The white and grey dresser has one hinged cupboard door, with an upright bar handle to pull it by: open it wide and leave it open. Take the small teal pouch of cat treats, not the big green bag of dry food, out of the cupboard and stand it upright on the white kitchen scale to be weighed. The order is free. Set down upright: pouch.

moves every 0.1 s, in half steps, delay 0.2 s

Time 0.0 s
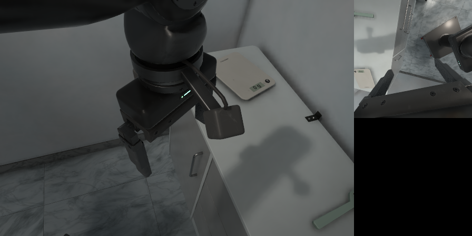C552 R506576299509600496432503427110e422503239

hold
R500508504500498498500
R500520510498496494494
R502538518496492490500
R504556524496488486493
R504574532494486482500
R502586538492482478494
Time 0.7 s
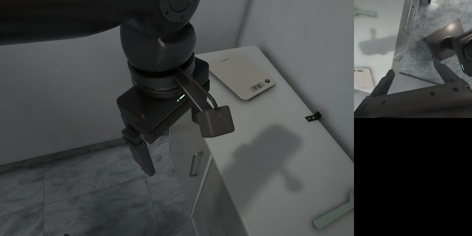C552 R506583302515599495436506423097e423503240

R504594544492480474500
R504596546492480474494
R504598546492480474500
R504598544492478474493
R504596546492478474500
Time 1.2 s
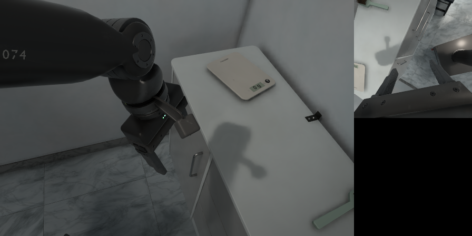C552 R507608313537592492452512413085e431504249

R504596548492480474494
R502598548492480474500
R502596546492480474493
R502596546492478474500
R504596548492478472494
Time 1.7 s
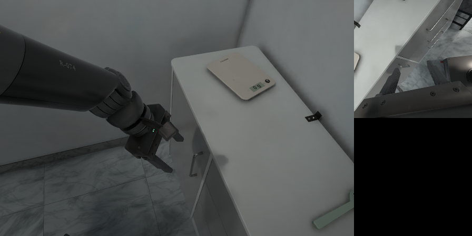C552 R507634325559581494472514405065e445509269

R504596548492480472500
R502594550492480472494
R502594548492480474500e537588618
R502594548492478474493
R504594550492478472500
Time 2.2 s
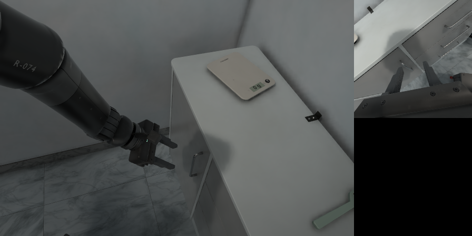C552 R508659337576565501493510401053e456527300

R502594550492480472496
R502586544494482476500
R502572538494484478500
R502556530496486482500
R500542524496490488500
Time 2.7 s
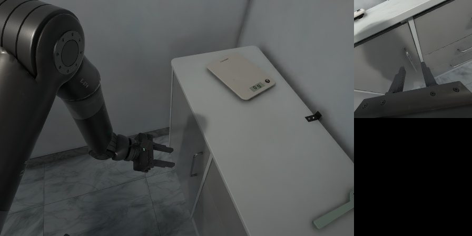C552 R508682348587548512512503401042e458555325

R500524514498494492500
R500508506500498496497
R502502500500500500497
R502498500500500500497
R500498500500500500497
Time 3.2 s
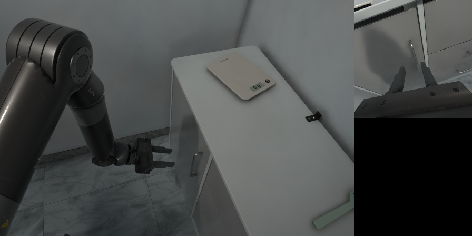C552 R508688352589542515517500401042e457563331

hold
hold
R502500500
R512504500
R526510500
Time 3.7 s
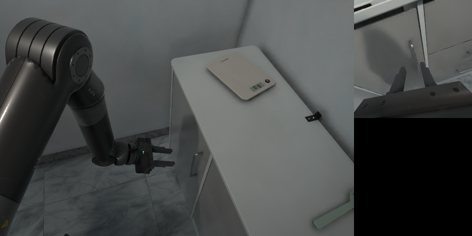C552 R508688352589542515517500401039e457563331

R546520500
R558524500
R562526500
R558524502500502500500
R550522504e532524496
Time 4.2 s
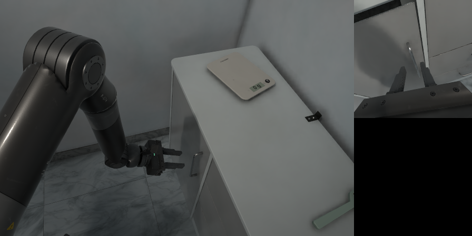C552 R520693352589542515516500401039e463568331

R542518502500500500500
R534514502
R526512504
R516506502
hold
